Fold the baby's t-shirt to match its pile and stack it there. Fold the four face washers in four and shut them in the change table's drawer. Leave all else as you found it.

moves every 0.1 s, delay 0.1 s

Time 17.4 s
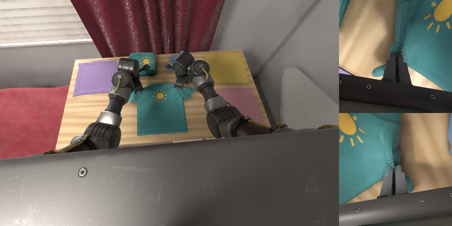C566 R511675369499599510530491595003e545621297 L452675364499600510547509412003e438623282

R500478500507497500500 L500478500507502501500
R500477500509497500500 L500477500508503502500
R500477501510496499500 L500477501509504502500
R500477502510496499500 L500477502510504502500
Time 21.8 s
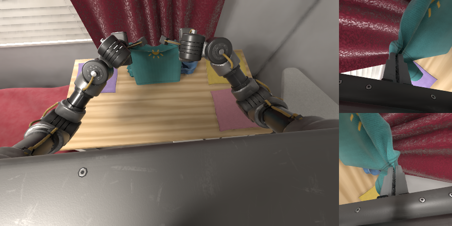C566 R510614387493562578498422562003e572611310 L451614381492562578510579439003e405614289

hold
hold
hold
hold
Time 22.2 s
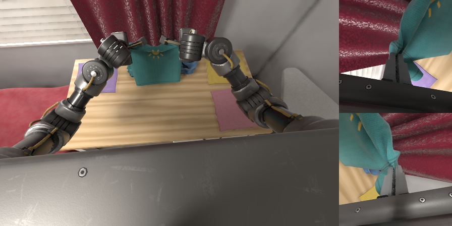C566 R510614387493562578498422562003e572611310 L451614381492562578510579439003e405614289

hold
hold
R500500509 L499500508
R499501516 L499501515
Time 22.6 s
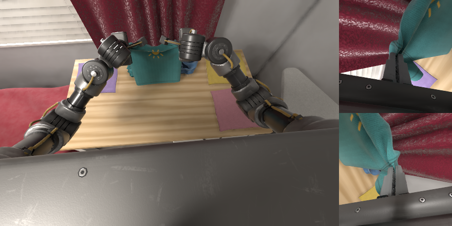C566 R510614387493562578498422562003e572611310 L451614381492562578510579439003e405614289

R499501518 L499502518
R498503514 L499503515
R499503509 L499503509
R500504504 L499503503
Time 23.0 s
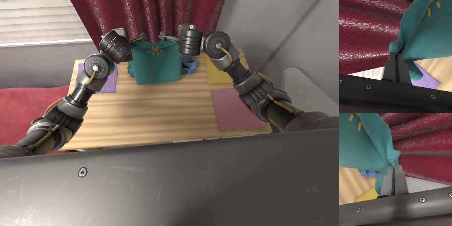C566 R509615393493562578498422562003e573606314 L450615387492562578510578439003e407613291

R501506498501499499500 L500505498501501501500
R501509494 L500509494
R501513489500499499500 L501513489500501501500
R501516485500499499500 L501516485500501501500
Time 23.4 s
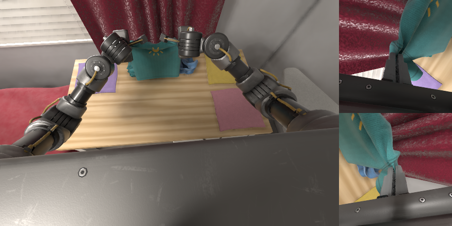C566 R509618393493561579497421561003e577604316 L450618387492561579508579439003e405612292

R501518482500499498500 L502518482500501502500
R502518481500498498500 L501518481500501502500
R502518481 L501518481499502501500e488501491
R502519482499498498500 L501519482498502502500e491503490
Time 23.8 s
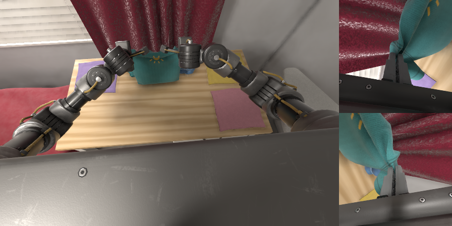C566 R510624386493562578494421561003e582604315 L451624381492561579506579439003e397611289

R502519481499498497500 L503520480498502502500e489499494
R502519480499498498500 L502519480499502502500e484492499
R501520479498498498500 L502520480498502502500e484491500
R501521479498498498500 L502521479498502502500e486490501
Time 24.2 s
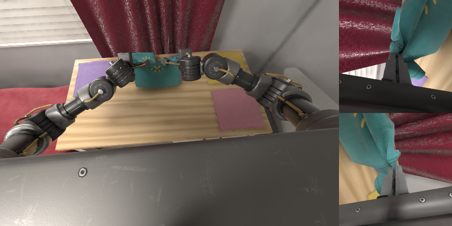C566 R511632379493563578491422562003e587602314 L451632373493563578503578437003e392610287

R502523477498498497500 L502521478498502502500e487489503
R503521478499498497500 L503522476498502502500e488488505
R502521477499498498500 L502521477498502502500
R501522477499498498500 L503522477498502502500
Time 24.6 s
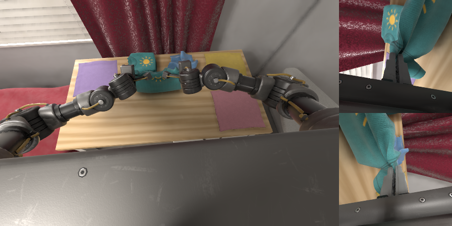C566 R512641370493565576487424563003e591600315 L452641365493564576499577436003e386605289

R502521478499498498500 L502521478498502502500
R502521478498498497500 L502521478498502503500
R502520479498498497500 L502521477498502503500
R502520479498498497500 L502519479498502502500
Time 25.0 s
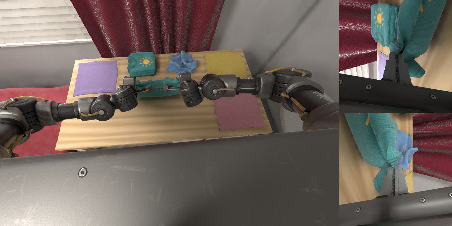C566 R512649361493566575483425564003e591595319 L453649355493566575495575434003e384598294

R502519480499498497500 L502518479498502502500
R501518480499498497500 L502519479498502502500
R501517480499497497500 L502517481499503503500
R502517481498497497500 L502518480498503503500
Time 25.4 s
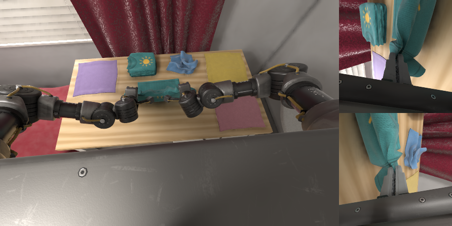C566 R513657353493567574478427565003e588593322 L454657347493567574491574433003e387592301

R502517481498498497500 L502517481498503503500
R503518481499498497500 L502517480498502503500
R502517481499497497500 L502517481498502503500
R501516483499497497500 L501516482498502503500
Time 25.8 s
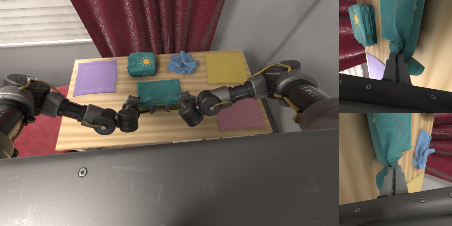C566 R514664345493569572473429565003e584592323 L455664340494568573486572432003e392589306

R501517482498498497500 L500517481498503503500
R501516482499498497500 L502515482499503503500
R502516482499497497500 L502515482498503503500
R502515483499497497500 L502515482498502503500
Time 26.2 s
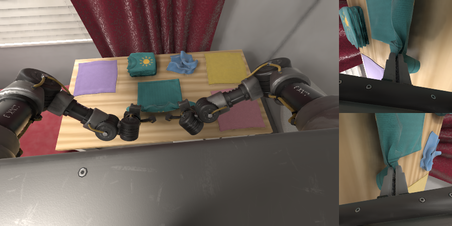C566 R514670338494570571468431565003e580593324 L455670332494569572480570431003e399589310

R501515483499497497500 L501515482498502503500
R501515482498498497500 L501515483498503503500
R501514483499497497500 L502515484498503503500
R502513484499498497500 L502514484498502502500
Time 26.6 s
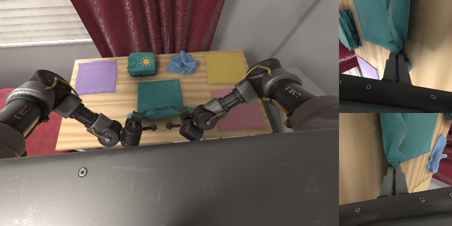C566 R515676331493571570463433565003e575595324 L456676326493571570475567430003e404592310

R501509490499498498500 L502508490499501501500
hold
hold
hold
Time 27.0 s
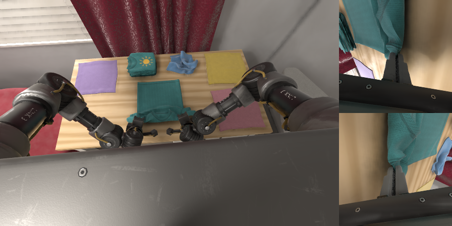C566 R515680327494572569460435564003e573597323 L456680322493572569473566430003e407594310

hold
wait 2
R500501498 L500501497
R501502495500501501500 L500502495
R501502493 L500502493500499499500
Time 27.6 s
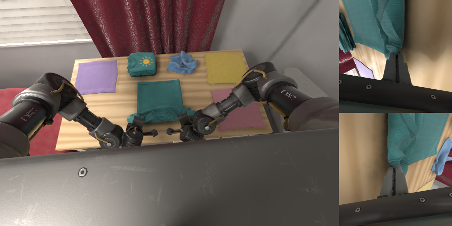C566 R515680327494572569460435565003e573597323 L456680321493572569473565429003e407594309

R501502494500501501500 L500502493
R501502494500501501500 L500502493500499499500
R501502494500502501510 L500502494500499499510
R500501496500501501507 L500501496500499499507
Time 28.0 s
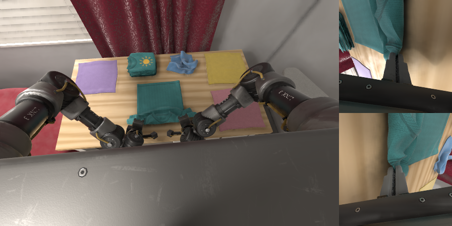C566 R516681324494572569462434565003e571597323 L456681319494572569474566429003e409593311

R500501498
R500500499 L501500499
L500500499
hold
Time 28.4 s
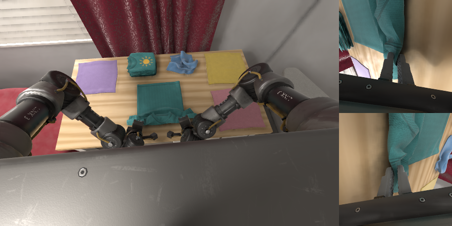C566 R516682323494572569463434565010e570598323 L457682318494572569476566429010e410593311

hold
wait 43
R500500500500500500510 L500500500500500500510
R500499499 L500499499
R500499498500500500515 L500499498500500500520
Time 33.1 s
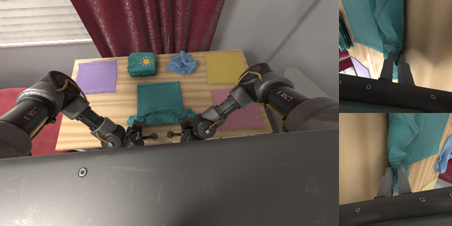C566 R516682323494572569463434566015e571598323 L457681317494572569476566429010e409593311

R500498496 L501498497
R500498496 L501498496
hold
hold
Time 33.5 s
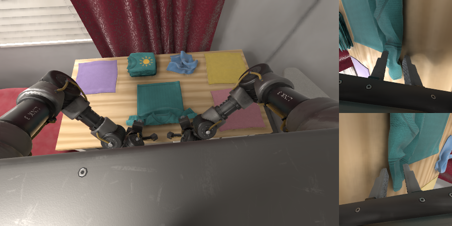C566 R516681322494572569463434566030e571598322 L457681316494572569476566429030e410593311

hold
R501499496500501500503 L500499497500499500500
R502497492500501501505 L500498492500499499505
R502496488500501501500 L500496487500499499500
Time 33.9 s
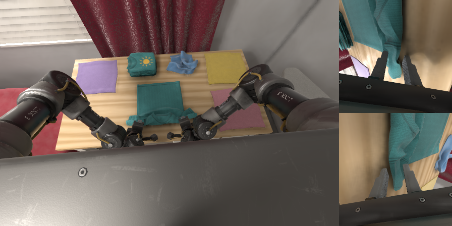C566 R516681321494572569464434566034e571598322 L457681315493572569476566429030e410593311

R502495486500501501500 L500495485500499499505
R503495483500501501500 L499495484500498499500
R504494484500502502505 L499494484500498498503
R504494486e502505496 L499493485
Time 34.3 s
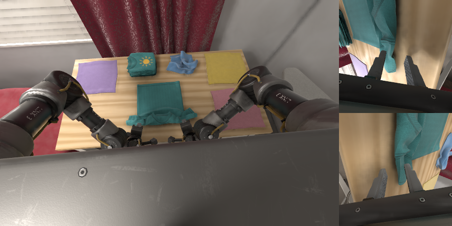C566 R517679315494572569466434566040e571599321 L457679309493572569479567429040e411593311

R504494488500501501500e505506495 L499493487500499499500
R503496493e504504496 L499496492
R501498497e501502498
Re500500499
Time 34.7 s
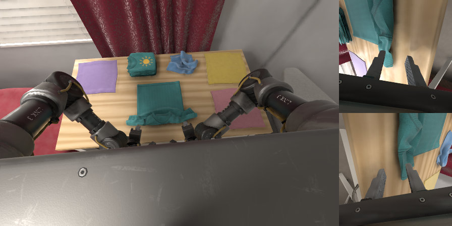C566 R518677311493572569467433567040e572601320 L456676305494572569481567428040e412594311

Le497502498
R500500500
hold
hold
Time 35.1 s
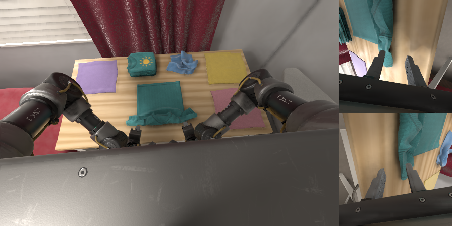C566 R518677311494572569467433567040e572601320 L456677305493572569481567428040e411594310

R500496502498506504504 L501496502499494496504e488502495
R499492504496512508508 L501493504497489491508e475504489
R499491505494514510500 L500491504496486489500e468506485
R498492505494514510504 L500491505497486489512e470507483
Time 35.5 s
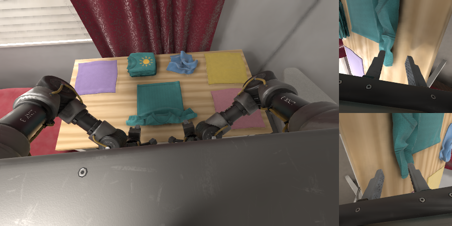C566 R518675312496574567479434572048e575602318 L456675306492574566493566425048e406595308

R498492505495514511500 L500492506497486489500
R498493506495514511505 L500493507497486488504
R499494507495514511500 L501494507496486488500
R499494507494514510504 L501494507496486489504
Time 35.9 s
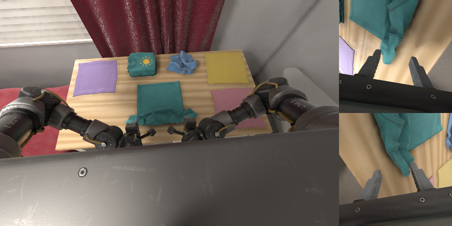C566 R517672314497579561504439579057e584604314 L456672309492579561518561423057e395598301

R498494507495514510500 L501495507497486489500
R498495507495514510504 L501495507497486489504
R498497508495514511500 L501496508497486489500
R498498509495514511505 L500498509497486489505
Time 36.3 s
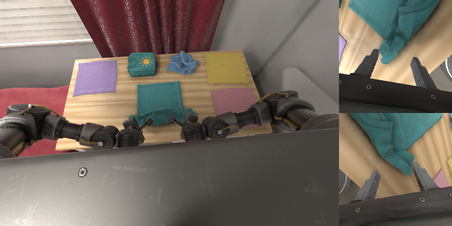C566 R517670317498583555528448580065e592609306 L457670311492583555542553426065e387604290

R498498509495514510500 L501498509497486488500
R497498509495514510500 L501499510497486489503
R498499509495515509500 L500500510497485491500
R497500510495515507505 L500500511497485492500
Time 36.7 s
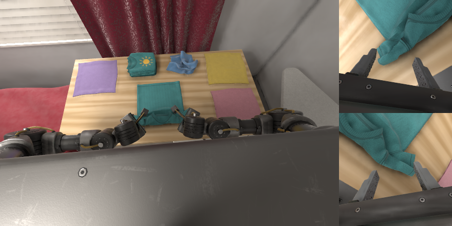C566 R516669321496587549550459576070e596617293 L457669315495587549563541434073e384614274

R497502512495515506500 L501501513496485493500
R497503514495515506503 L501503514496485493505
R497503515495516506500 L501504515496484494500
R497504515495516505503 L501504516496484494503
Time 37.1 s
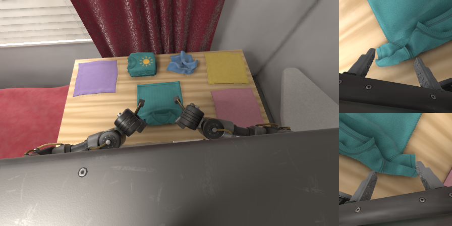C566 R515670326498590543569470566078e591625281 L456670320494590542580530448078e392624260

R496505515495515505500 L502505517495484493500
R496506515494515506503 L501506516495485493503
R497506514494516506500 L501506514496485494500
R497506513495516505503 L501506514496484494503
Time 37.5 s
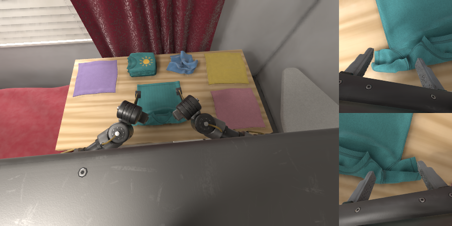C566 R514672332499594535584482552084e580631273 L457672326494594535592519465084e406631254

R497506513495515505500 L501507512496484494500
R498508511494515506500 L501508511495485493503
R499508508494516506500 L500508509495485493500
R499508505495515505500 L500508506495485494500
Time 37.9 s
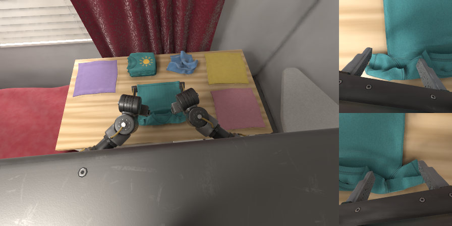C566 R513675336498596527594492533087e569634269 L457675331496596527599508485090e417633254

R499508504496512503500 L500508503496488496500
R499510503496509502503 L500509503497491498500
R500512503497507501500 L500512502497493498500
R500513502497506501500 L500513503498494498500
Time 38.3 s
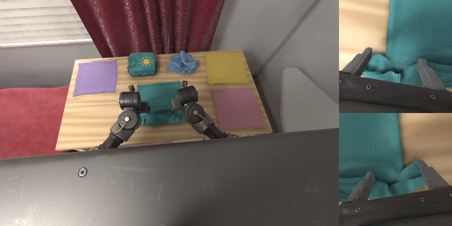C566 R512679338498598521598498518090e562634268 L457679333498598521600502500090e425634254

R500514501497506501500 L500515501497494499500
R500514500497506501500 L500514500497494499500
R500510500 L500509500
hold
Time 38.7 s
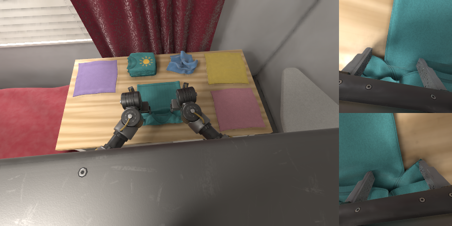C566 R513685338498599517600500510090e557634267 L457685333498599517600500509090e431635254

R500500500500500500500
L499500500
hold
hold
R500500494 L501500494
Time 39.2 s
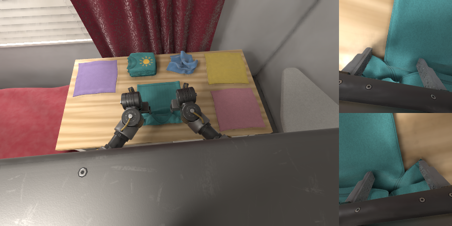C566 R512685338498599517600500510090e556634266 L457685333498599517600500509090e432635254

R501500488 L501500488
R502500484 L501500484
R502499484 L502499483
R501500484 L502500484
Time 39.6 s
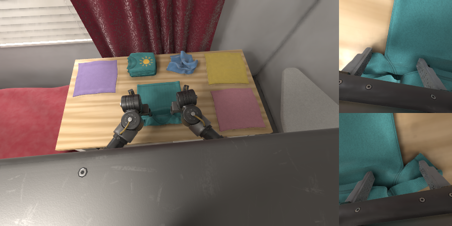C566 R513685335498599517600500510090e559635264 L457685329498599517600500509090e430635251

R501500485 L502500484
R501500484 L501501484
R502500484 L501500484
R501500484 L502500484
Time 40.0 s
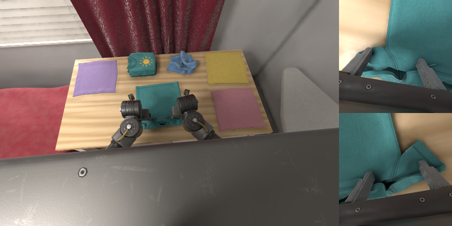C566 R513685328498598517600500509090e563636261 L458685323498598517600500509090e426636247

R501500484 L501500484
R502500485 L501500485
R501500484 L501500485
R502500484 L502500485
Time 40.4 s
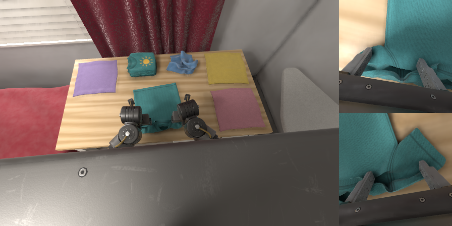C566 R514685322498598517600500510090e568636259 L458685317498598517600500509090e421636244

R501500484 L502500484
R502500485 L501500484
R501500486 L501500485
R501500490 L501500490
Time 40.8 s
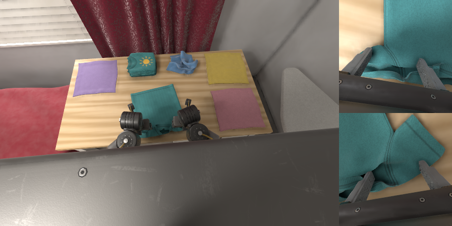C566 R515685316498598517600500509090e573635257 L459685310498598517600500509090e417635241

hold
hold
hold
hold
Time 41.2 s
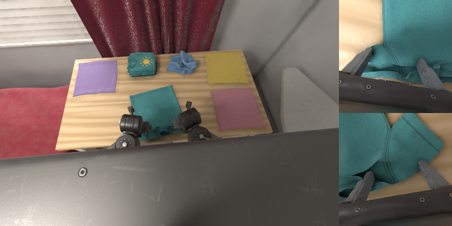C566 R515685313498599517600500510090e574635257 L459685308498598517600500509090e415635240

hold
hold
hold
Re499501495
Re499501490
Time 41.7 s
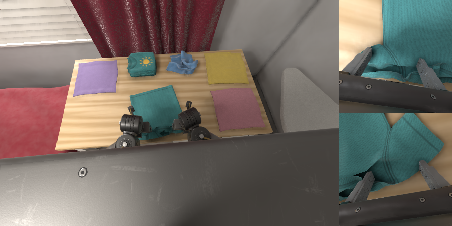C566 R515685313498599517600500510090e574635257 L459685308498599517600500509090e415635240

R499500500e498501489
Re497501490
R500500500e496501490
Re495501490 Le499500504
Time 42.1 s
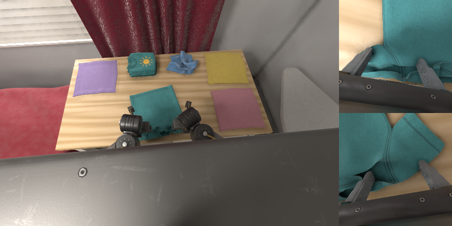C566 R515685313498599517600500510090e574636253 L459685308498599517600500509090e415635240

Re494501492
Re493501493
R500496501 L499498502
R500490502501500500500 L499494504
